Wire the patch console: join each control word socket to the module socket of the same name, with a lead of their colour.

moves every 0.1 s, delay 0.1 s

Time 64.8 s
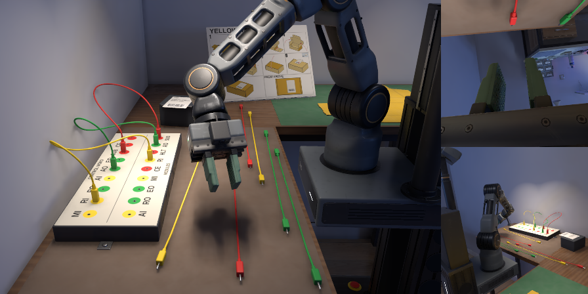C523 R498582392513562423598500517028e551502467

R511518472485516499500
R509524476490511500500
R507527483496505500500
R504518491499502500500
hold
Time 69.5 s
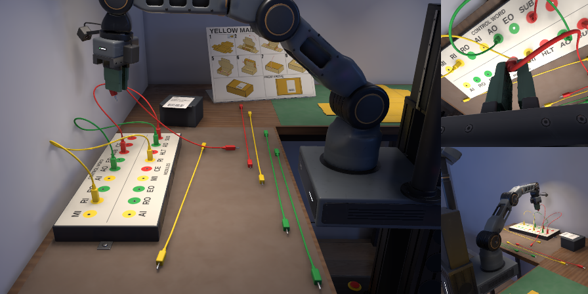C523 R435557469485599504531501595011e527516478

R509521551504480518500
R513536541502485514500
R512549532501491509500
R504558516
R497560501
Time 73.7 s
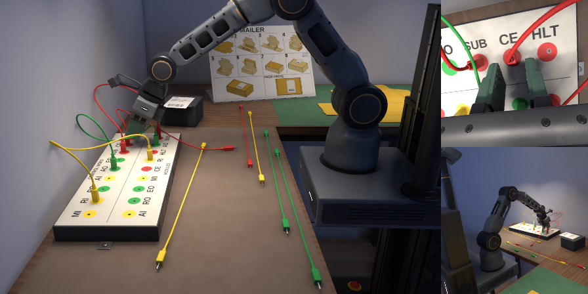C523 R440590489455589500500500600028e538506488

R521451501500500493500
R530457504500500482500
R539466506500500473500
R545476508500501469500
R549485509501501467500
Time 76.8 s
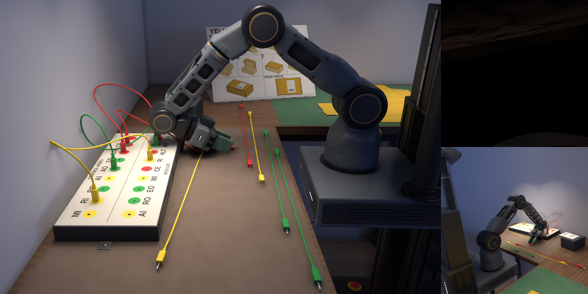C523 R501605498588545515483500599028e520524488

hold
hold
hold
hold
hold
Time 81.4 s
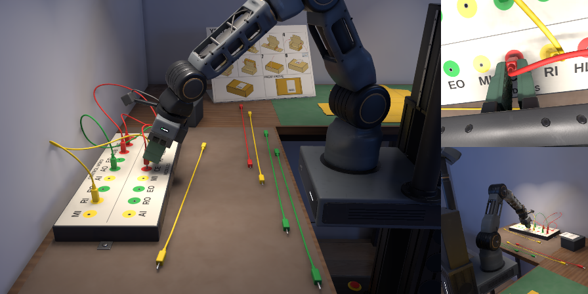C523 R455594453457590500500500600011e544503475

R498504500
R499505500
R499505500
R499503500
hold
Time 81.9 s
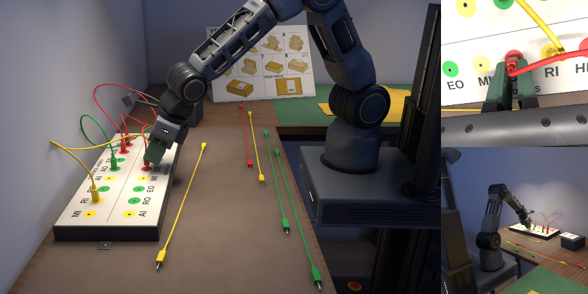C523 R455595453456590500500500600011e545503475

hold
R500507500
R501512500
R500515500
R499517500
R498518500
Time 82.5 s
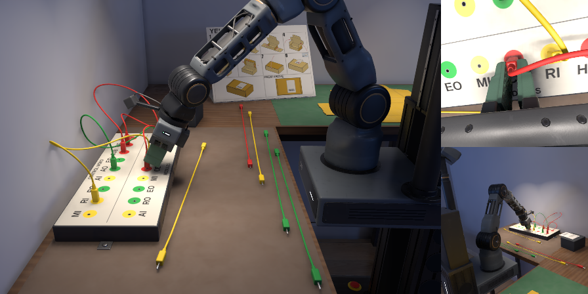C523 R455597453455589500500500600011e544503474

R499513500
R500506501
R500500501
R500499501
hold
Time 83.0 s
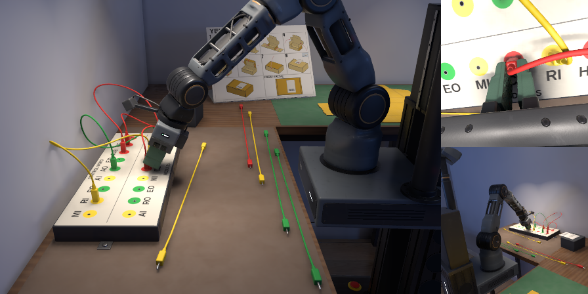C523 R455597453456590500500500600011e544504474

R500499500
hold
hold
R500501500
R500504500500500500510
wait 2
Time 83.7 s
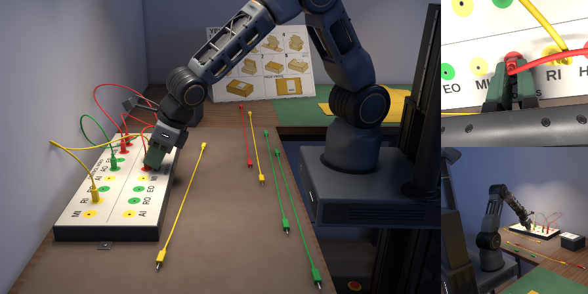C523 R455597453456590500500500600011e543504474

hold
hold
hold
R501497501500500500507
R507481501
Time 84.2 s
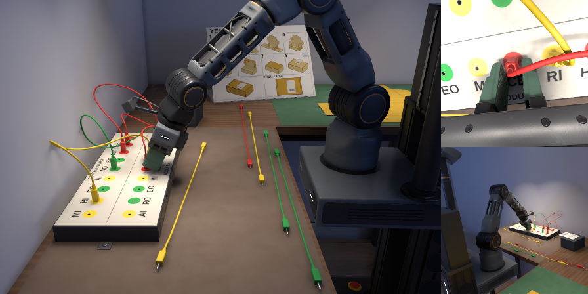C523 R455598453457590500500500600025e543504474

R514462500
R518449500500503497500
R519447502500507493500
R522455504498514486500
R526470507497521479500
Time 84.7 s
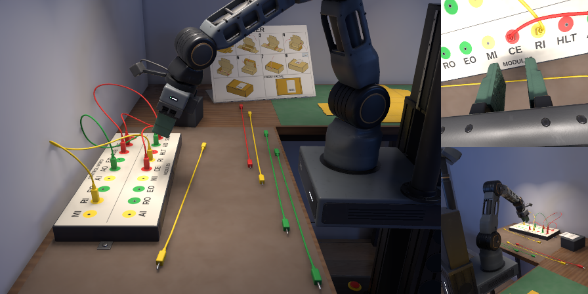C523 R465573454467594503511501599028e557497478

R530485511495524476500
R534496512493525476500
R535502512491524477500
R535506511489524478500
R535508511486525479500
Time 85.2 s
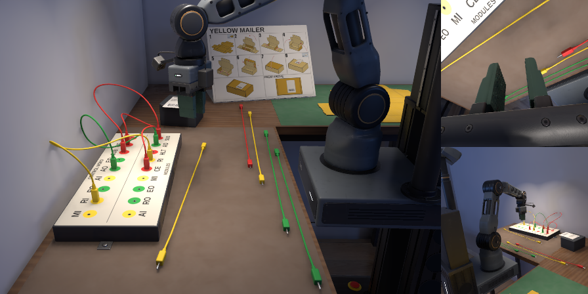C523 R481570459506600496550501586028e557497480

R534508511485525480500
R532509510483524482500
R530510510482524484500
R529510511480524486500
R528510511479524488500
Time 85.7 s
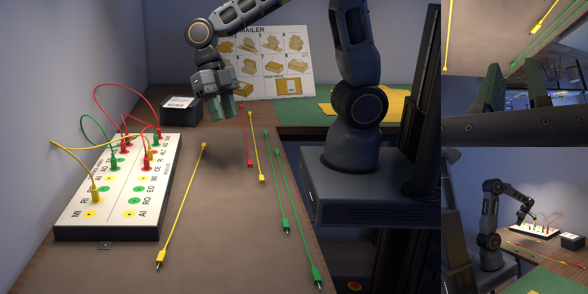C523 R500575465527583451587501549028e563495488

R525512512478524490500
R521514513478524492500
R517519516477523494500
R514525518478521496500
R509530516486514498500
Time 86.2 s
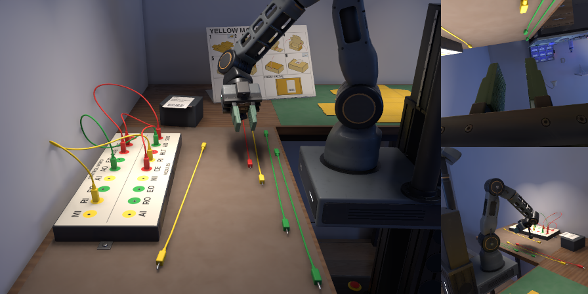C523 R511585474505550414600500506028e561496496

R506532511494507499500
R503520505
R501507501500500500500
hold
R500500500
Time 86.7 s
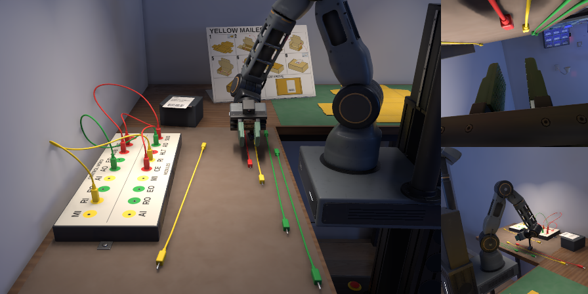C523 R513594476500545411600500500028e554499501

R500501500500500500491
R500511496
R501521492
R501523493
R500519497501501500500
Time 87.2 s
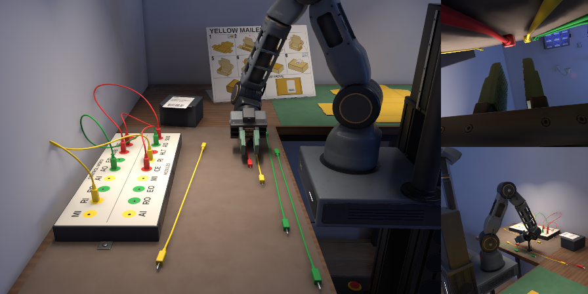C523 R513600474500545411600500500019e550501502

R500511499
hold
hold
R500500500500500500481
hold
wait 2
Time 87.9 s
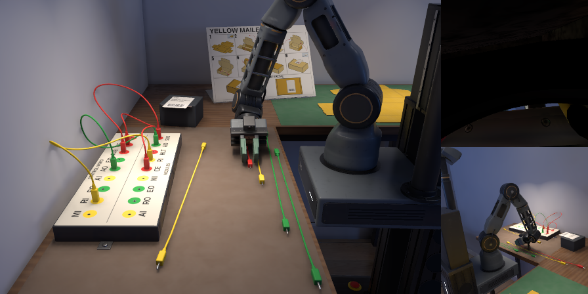C523 R514604474499546411600500499018e546503503

hold
hold
hold
hold
R497486495
R493472489501499500500
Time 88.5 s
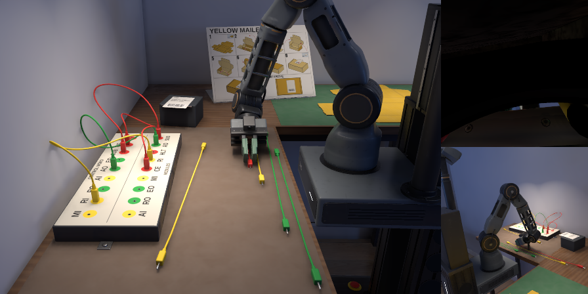C523 R513601473499546411600500499011e548502502

R491460483506494501500
R488452480511489501500
R487450479516483502500
R485452481520478504500
R481455483522476506500
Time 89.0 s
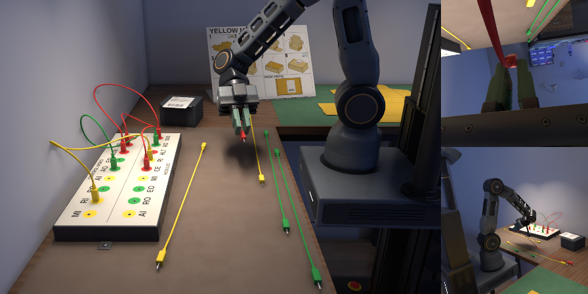C523 R506576462518567428597500525011e566494489

R477457484522477508500
R468463486521477511500
R459469490520476513500
R453474499518477514500
R451476510517477515500
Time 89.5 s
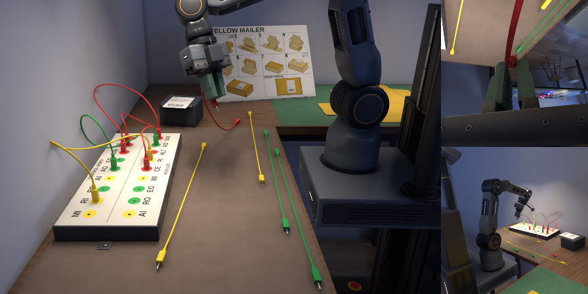C523 R487556457524593472576500565011e558496483

R455473523516476518500
R461473533515476520500
R468488538513477520500
R471508537511476521500
R478531527509475523500
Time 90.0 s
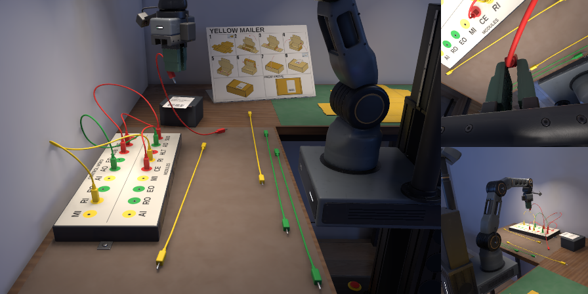C523 R466549473494600503539500592011e554498483

R487549514507476523500
R493558505504477522500
R494561501502480520500
R494561501501487514500
R493559501500493507500
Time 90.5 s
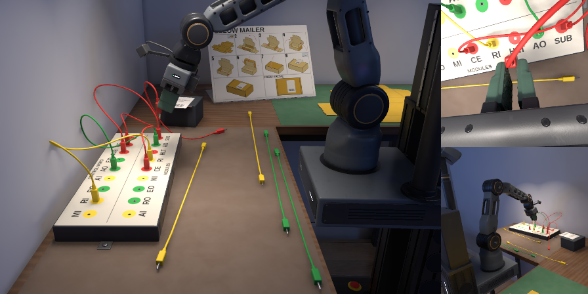C523 R460578477457590501502500600011e558496484

R489545501500497503500
R487528501
R492514501
R498505501
hold
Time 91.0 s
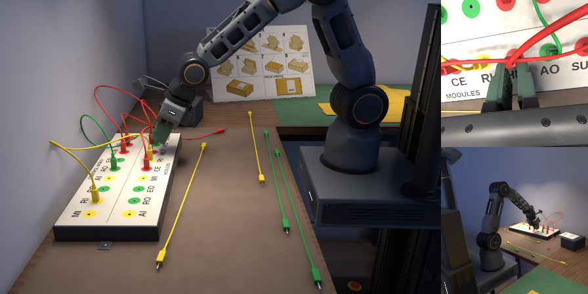C523 R456592477454589500499500600011e549500484

hold
R504503501
R507506501
R503505501
R497504500
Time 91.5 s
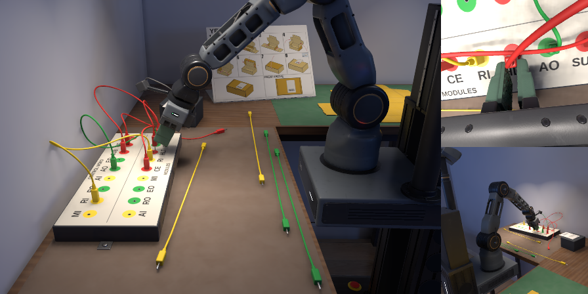C523 R457594477454589500499500600011e549500484

R494504500
R495503500
R497501500
R497501500
R499503500
